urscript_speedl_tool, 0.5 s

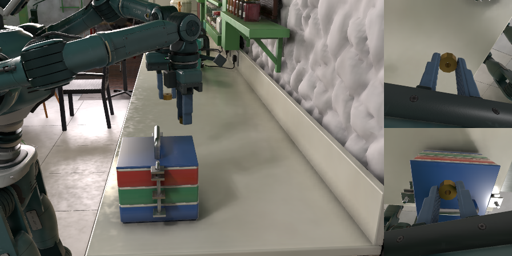R -18 311 939, 1 100 1, 36 0 -93, 26. L -70 311 1142, 0 100 0, -98 0 -19, 25. Base. Camera 534, 0 34 94, 100 0 0

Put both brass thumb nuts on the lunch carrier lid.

speedl(in_tool([0.000, 0.000, 0.000, 0.00, 0.00, 0.00]), a=5) # right
rq_move(253) # right
speedl(in_tool([0.000, 0.000, 0.000, 0.00, 0.00, 0.00]), a=5) # left
rq_move(255) # left
set_base([-0.017, -0.068, -0.330])
